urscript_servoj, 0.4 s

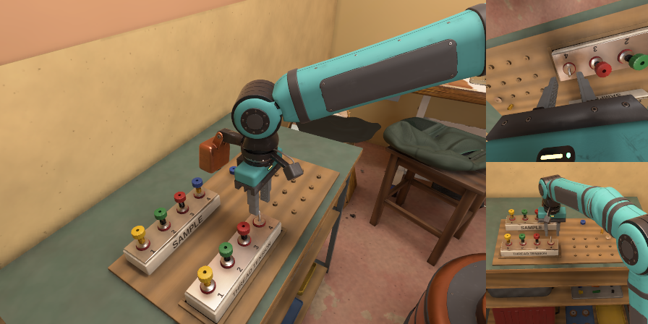R joints -7 13 98 0 69 23, 767 86 830, 0 0 -100, 28 96 0, 37. Camera 646 530 1279, 27 -76 -59, -95 -30 -4
servoj([-0.1203, 0.2289, 1.7039, 0.0015, 1.2033, 0.4046])
rq_move(170)

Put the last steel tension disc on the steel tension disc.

servoj([0.0062, 0.2157, 1.7163, 0.0019, 1.2059, 0.2783])
